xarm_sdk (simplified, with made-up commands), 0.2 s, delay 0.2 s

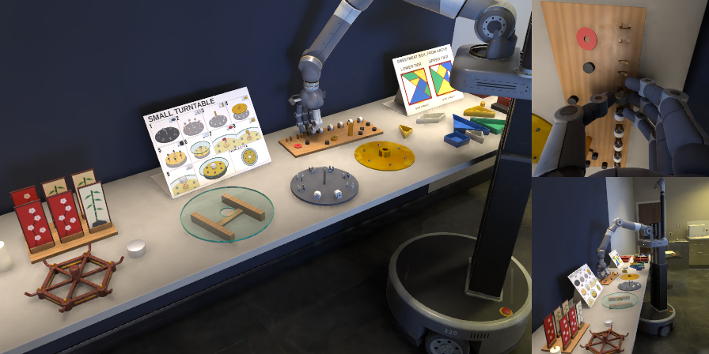R 679 30 50, 0 0 -100, 76 -66 0, 19, tips 0 -20 175, 30 16 177, 0 22 178, -30 16 177. Base. Camera 79 1804 972, 35 -77 -53, -92 -40 -4
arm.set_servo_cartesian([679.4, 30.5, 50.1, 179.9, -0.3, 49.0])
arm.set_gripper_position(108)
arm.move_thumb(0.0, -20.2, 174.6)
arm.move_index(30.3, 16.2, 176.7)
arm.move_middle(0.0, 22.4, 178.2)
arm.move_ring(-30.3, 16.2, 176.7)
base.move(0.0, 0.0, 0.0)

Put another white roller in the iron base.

arm.set_servo_cartesian([659.6, 100.3, 101.2, 179.9, -0.2, 49.0])
arm.set_gripper_position(24)
arm.move_thumb(0.0, -14.8, 172.9)
arm.move_index(30.3, 15.0, 176.5)
arm.move_middle(0.0, 13.8, 176.2)
arm.move_ring(-30.3, 15.0, 176.5)
base.move(0.1, 0.0, 0.0)
